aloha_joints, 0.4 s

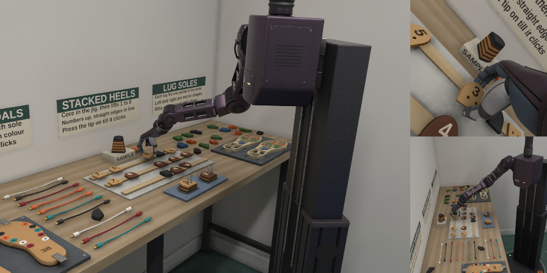R joints -8 43 4 78 24 -43 34, 394 -491 42, 0 0 -100, 82 -57 0, 46, tips 13 7 105, 20 67 105, 5 66 105, -8 34 53, -17 33 48. Torso joints 870. Base. Camera 362 1028 601, -12 -95 -30, -99 11 5
[-0.141, 0.746, 0.077, 1.359, 0.421, -0.753, 0.595, 0.58, 0.013, 0.007, 0.105, 0.020, 0.067, 0.105, 0.005, 0.066, 0.105, -0.008, 0.034, 0.053, -0.017, 0.033, 0.048, 0.870, 0.000, 0.000, 0.000]

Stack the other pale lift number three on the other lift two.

[-0.472, 0.654, 0.226, 1.790, 0.234, -0.907, 0.806, 0.39, 0.014, 0.019, 0.104, 0.019, 0.060, 0.104, 0.005, 0.058, 0.103, -0.008, 0.034, 0.050, -0.017, 0.033, 0.046, 0.870, 0.000, 0.000, 0.000]
